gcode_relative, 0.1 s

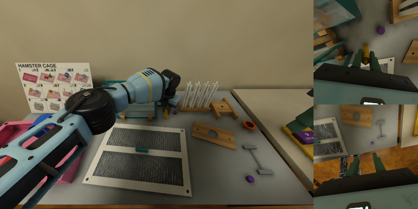R 335 -329 1083, 1 0 -100, 0 -100 0, 40. L 604 -56 826, 0 0 -100, -50 -86 0, 21. Base. Head 0 45. Camera 207 0 1278, 71 0 -71, 0 -100 0

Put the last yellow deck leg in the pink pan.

T2 G91 G1 X-0.1 Y-0.2 Z9.9 A0.0 B0.0 C0.0 S0.7
